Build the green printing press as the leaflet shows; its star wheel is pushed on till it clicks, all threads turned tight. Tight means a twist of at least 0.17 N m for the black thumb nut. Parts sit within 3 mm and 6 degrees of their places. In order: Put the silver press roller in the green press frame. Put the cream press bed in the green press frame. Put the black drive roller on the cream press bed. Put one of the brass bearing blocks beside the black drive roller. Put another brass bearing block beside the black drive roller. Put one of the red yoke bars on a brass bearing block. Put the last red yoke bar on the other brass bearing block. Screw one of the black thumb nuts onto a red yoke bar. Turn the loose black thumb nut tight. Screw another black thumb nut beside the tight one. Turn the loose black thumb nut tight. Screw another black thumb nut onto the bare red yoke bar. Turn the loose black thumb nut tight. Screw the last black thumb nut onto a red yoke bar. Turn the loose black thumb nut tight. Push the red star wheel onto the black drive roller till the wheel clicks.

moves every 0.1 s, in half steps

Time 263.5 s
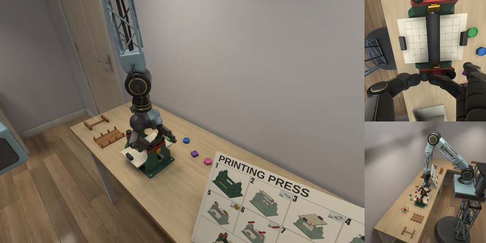C535 R465626389499600500584501554016t500478658i530599675m500517661r470599675e449443381

R500502497500612500500
R499502499499614499500
R499502499499614499500
R499502499499608499500
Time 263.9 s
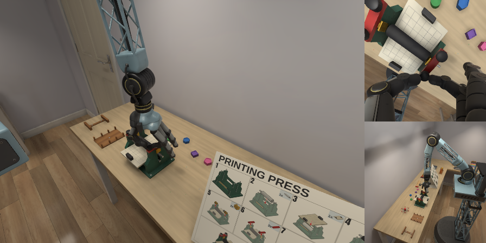C535 R465626389499600500596501473016t500478658i530599675m500517661r470599675e443444387

R499502499500604500500
R499502499499598499500
R500502500499592499500
R500502500499590499500
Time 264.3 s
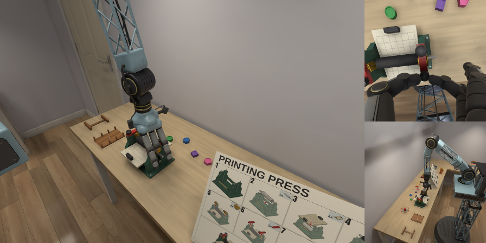C535 R464626388499600500553500415016t500478658i530599675m500517661r470599675e436445393

R500500500500588500500
R500500500500586500500
R500502500499584499500
R500502500499584499500e474510522
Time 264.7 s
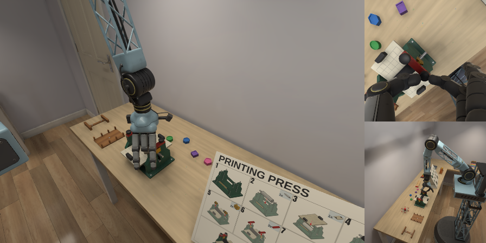C535 R464626388500600500490500400016t500478658i530599675m500517661r470599675e431447397

R500502500500582500500
R500502500500582500500
R500500500499578501500e481508515
R500500500499550501500
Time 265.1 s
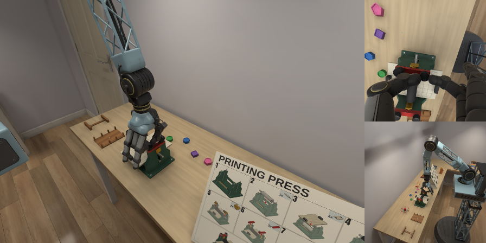C535 R464626389500600500435500424016t500478658i530599675m500517661r470599675e427448400

hold
hold
hold
R500502500500520500500
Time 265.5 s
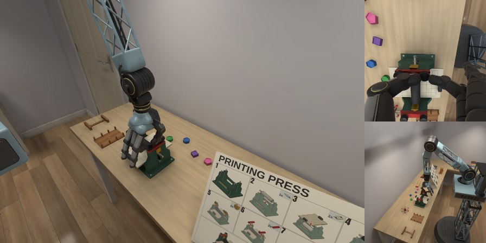C535 R464626389500600500429500429016t500478658i530599675m500517661r470599675e426449401

R500502500500536500500
R500500500500528500500
hold
hold
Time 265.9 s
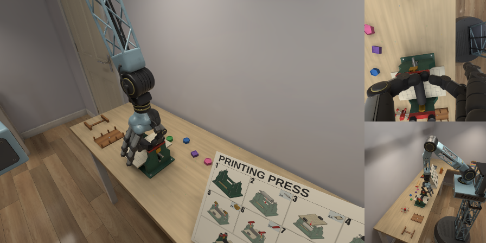C535 R464626388500600500418500442016t500478658i530599675m500517661r470599675e426449401

Rt500512493m500480488
Rt500504498m500493497
Rt500499500m500500501
Rm500501500
Rt500499500
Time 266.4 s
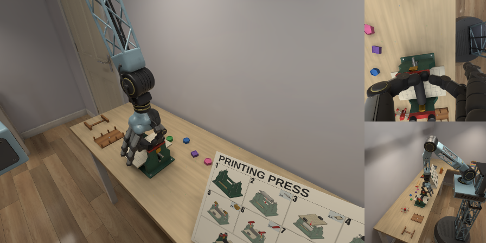C535 R464626389500600500418500443017t500478658i530599675m500518661r470599675e426449401

Rt500498500m500502500
Rt500496500i500503498m500504500r500503498
Rt500494500i500512492m500507500r500512492
R500488500i500515491m500507499r500518488
R500458500t500497500i500516489r500516489
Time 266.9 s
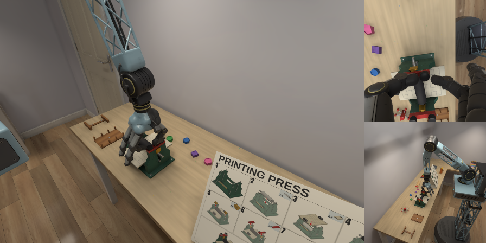C535 R464626389500600500418500443027t500473658i530609669m500524661r470609669e425448401

R500444500i500514489m500502499r500513490
R499464499i500506495r500509493
Ri500505496r500506495
hold
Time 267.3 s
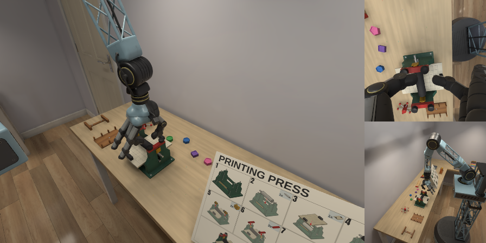C535 R464618389500600500418500443031t500472658i530617663m500525660r470623658e421442398

Rt500501500i500505496r500501499
Rt500499501m500501501r500501499
Rt500489511i500504497m500512511
Rt500469519i500503497m500535519
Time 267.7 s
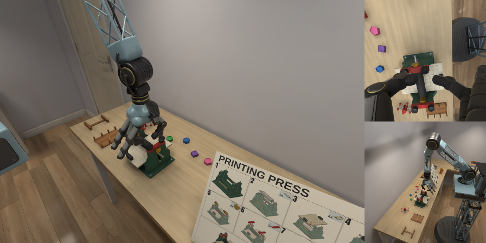C535 R464618389500600500418500443035t500470661i530622659m500528663r470624657e421442398

Rt500447518m500553517
Rt500451509i500504497m500546508
Rm500527500
Rt500482496i500503497m500515497
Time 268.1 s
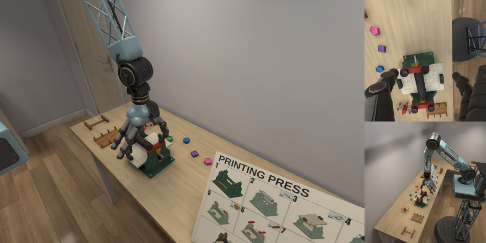C535 R464618389500600500418500443137t500420679i530623659m500580680r470624657e421442398

Rt500491497
hold
R500492503500494500500t500500499m500497500
R498472507504478501500t500505500m500493500
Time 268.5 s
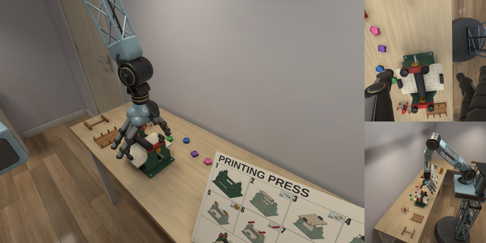C535 R464618389500600500419500441152t500409676i530624657m500589678r470624657e420442398

R494454520508458500500t500508500m500490500
R488446539514440497500t500510500m500490500e495444449
R485454556517432495500t500510499m500490499e502448448
R485472556517440492500t500508499m500490499e514462454
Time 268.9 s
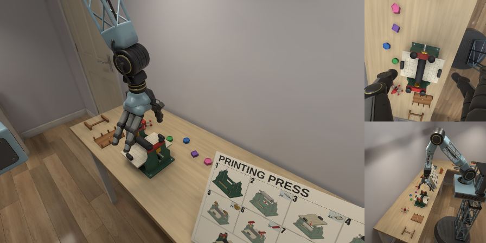C535 R461608397500600509449508415132t500420676i530624657m500576678r470624657e420431388

R488484548516452490500t500507500m500489500e521476461
R488488542513456490500t500506500m500489500e522482468
R487492541512458489500t500507500m500489500e506490486
R488496539512460489500t500508500m500489500e490500504
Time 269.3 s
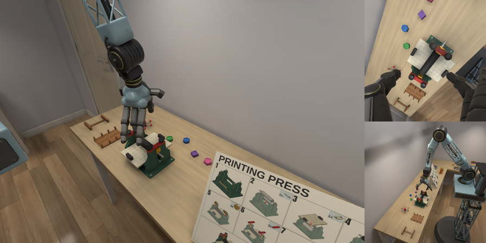C535 R459605407503598519481519404111t500428676i530624657m500562678r470624657e422427382

R488496539512460489500t500508499m500489500e479504515
R489496538512460486500t500508499m500488500e473506521
R488498542513454485500t500509500m500488500e461512532
R486502549510448482500t500509500m500488500
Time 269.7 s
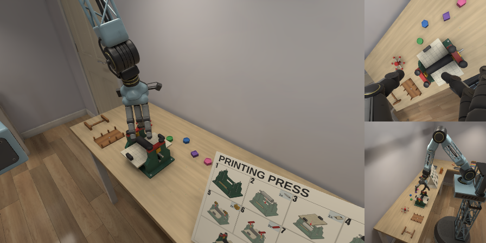C535 R456604415504596528514528405088t500437676i530624657m500549678r470624657e417429387

R485504553510444479500t500510500m500489500
R483506561510438476500t500510500m500488500
R482508565510430473500t500509500m500490500
R482512570509424472500t500510500m500495500
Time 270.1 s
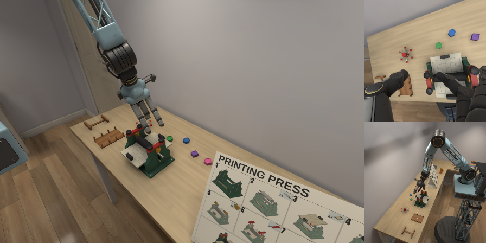C535 R453606428505593537560527424064t500447676i530625657m500535678r470624657e405435397

R482516570508422473500t500511500m500496500
R482520570505422476500t500512500m500498500
R483522569505424479500t500512500
R483526569505422485500t500502499m500496499e491548537
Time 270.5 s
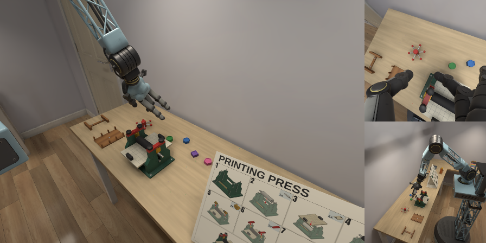C535 R449609442499591542592517465051t500458676i530625657m500532678r470624657e398444406

R485530568503422489500t500508498i500496504m500485496r500496504e504552535
R486534566503420494500t500502500i500501500m500501500r500501500e519558537
R487538565504420501500t500504500m500504501e532568539
R489546561507422507500t500502501m500508502
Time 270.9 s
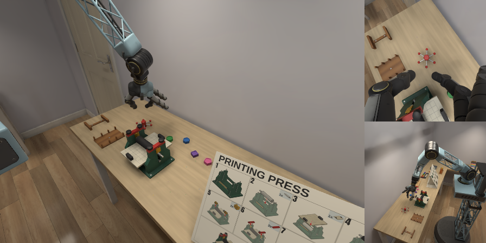C535 R445616456481590538597510524039t500464675i530624658m500526677r470624658e400457414

R489552558510424510500
R493554551514430514500e566596531
R493558545518434519500t500501500e573606527
R495566535522438520500e580614520
